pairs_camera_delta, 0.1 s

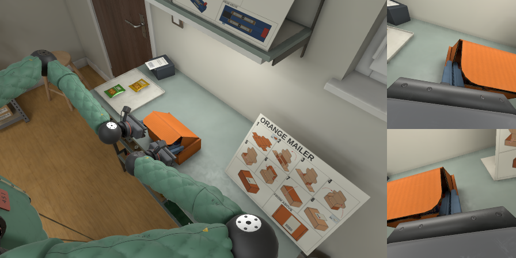R -56 77 1043, 68 -22 70, 67 58 -47, 2. L -185 -32 1134, 67 -23 70, 69 55 -48, 2. Base. Camera 948, 0 -64 -77

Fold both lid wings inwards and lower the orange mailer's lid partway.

R: position x=+0 y=-1 z=+0 rotation rx=-0.1 ry=-0.2 rz=+0.0 grip=+18 | L: position x=+0 y=+1 z=+1 rotation rx=-0.2 ry=+0.0 rz=+0.4 grip=-2 | base forward=+0 left=+0 turn_left=+0.0
